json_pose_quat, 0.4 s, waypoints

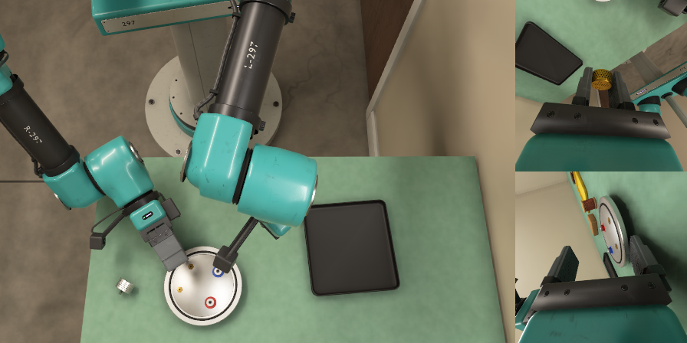R 760 -107 910, 87 37 -34, -31 -13 -94, 83. L 739 52 1047, -16 -7 -98, -82 -55 17, 29. Camera 944 11 1769, -34 6 -94, 18 98 -1
{"right": {"position": [0.760, -0.107, 0.910], "rotation": [0.479, -0.682, 0.453, -0.317], "gripper": 0.083}, "left": {"position": [0.739, 0.052, 1.047], "rotation": [0.068, 0.878, -0.471, -0.057], "gripper": 0.029}}

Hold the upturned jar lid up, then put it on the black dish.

{"right": {"position": [0.763, -0.107, 0.913], "rotation": [0.516, -0.707, 0.410, -0.256], "gripper": 0.059}, "left": {"gripper": 0.000}}
